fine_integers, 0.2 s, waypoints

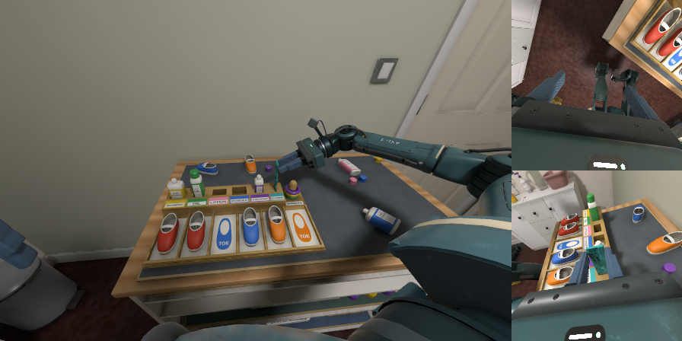R 482 -303 154, 31 85 -42, 94 -34 0, 29. L 330 237 252, 0 0 -100, 0 -100 0, 110. Base. Camera 109 -37 461, 73 -35 -59, -43 -90 0
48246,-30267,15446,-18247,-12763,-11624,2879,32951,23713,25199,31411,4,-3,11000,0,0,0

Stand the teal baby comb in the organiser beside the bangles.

48247,-30274,14853,-18243,-12767,-11625,2212,32949,23718,25198,31411,4,-3,11000,-10,-1,-1
